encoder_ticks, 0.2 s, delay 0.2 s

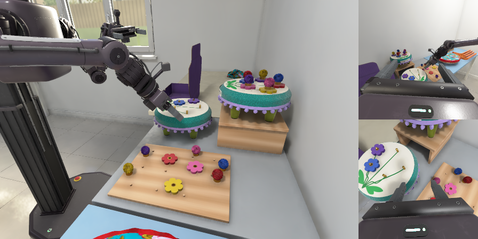R joints 76 69 -84 104 -44 -14 -83, 603 -272 150, 61 23 -76, 34 -94 0, 67. L joints 15 25 18 139 -74 -4 -113, 445 91 402, 56 -83 -7, -83 -55 -12, 110. Torso joints 704. Base. Camera 564 -860 414, 8 89 -44, 99 -10 -2
2912,2833,1097,3232,1546,1886,1101,67,2216,2338,2255,3634,1209,2002,759,110,704,0,0,2048

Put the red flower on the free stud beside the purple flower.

2831,2948,1067,3208,1671,2009,941,67,2216,2338,2253,3633,1210,2001,758,110,704,0,0,2048
